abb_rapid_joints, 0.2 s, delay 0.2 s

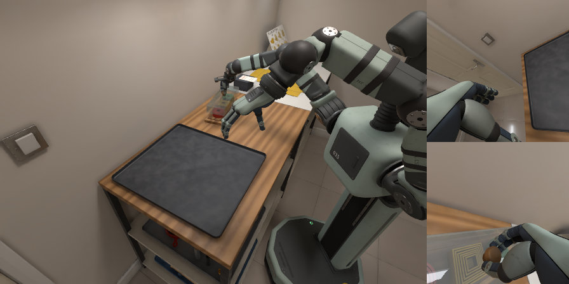R joints 146 33 -27 74 36 -25 18, 432 -670 975, 2 0 -100, 7 -100 0, 21, tips 12 22 104, 20 55 105, 5 55 105, -8 36 47. L joints 156 -1 55 61 73 -42 -30, 520 40 1224, 0 0 -100, -100 0 0, 81, tips 13 10 103, 18 -89 104, 3 -89 105, -11 -90 102. Torso joints 651. Base. Camera 662 479 1547, -11 -77 -63, -99 15 0
T_ROB_R: MoveAbsJ [145.8,32.6,-26.9,73.8,36.0,-25.1,17.7], vmax, fine, tool0;
T_ROB_R: g_MoveTo 20.6;
T_ROB_R: Set_thumb [12.4,22.1,104.3];
T_ROB_R: Set_index [19.7,55.4,105.2];
T_ROB_R: Set_middle [4.6,55.3,104.9];
T_ROB_R: Set_ring [-8.2,35.8,46.8];
T_ROB_L: MoveAbsJ [155.9,-1.4,54.8,61.4,72.6,-42.0,-29.8], vmax, fine, tool0;
T_ROB_L: g_MoveTo 80.6;
T_ROB_L: Set_thumb [12.6,10.3,103.3];
T_ROB_L: Set_index [17.7,-89.0,104.3];
T_ROB_L: Set_middle [3.3,-89.5,105.3];
T_ROB_L: Set_ring [-10.6,-90.1,102.1];
Set_torso [651.0];
Set_base [0.0,0.0,0.0];

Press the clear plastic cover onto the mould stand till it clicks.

T_ROB_R: MoveAbsJ [144.1,34.3,-25.6,75.9,35.1,-20.7,19.8], vmax, fine, tool0;
T_ROB_R: g_MoveTo 5.7;
T_ROB_R: Set_thumb [14.8,40.8,98.5];
T_ROB_R: Set_index [18.2,44.8,102.1];
T_ROB_R: Set_middle [4.5,45.7,101.0];
T_ROB_R: Set_ring [-8.1,35.4,47.1];
T_ROB_L: MoveAbsJ [155.9,-1.3,54.9,61.6,72.7,-41.9,-29.7], vmax, fine, tool0;
